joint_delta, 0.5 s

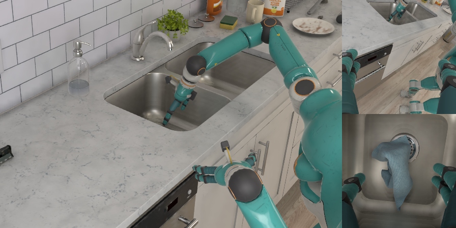R joints 88 114 -78 112 -96 61 -27, 456 -529 859, 25 -21 -95, -59 -81 2, 111, tips 0 -65 146, 12 63 146, -12 63 147. L joints 72 56 -1 107 -60 87 -104, 451 113 1098, -9 -89 -44, -97 -3 25, 126, tips 0 75 145, 12 -74 147, -12 -74 147. Torso joints 387. Camera 839 1244 1971, -18 -83 -52, -98 17 5

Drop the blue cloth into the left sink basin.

R515516526503525536483499t500502500i500501500m500501500
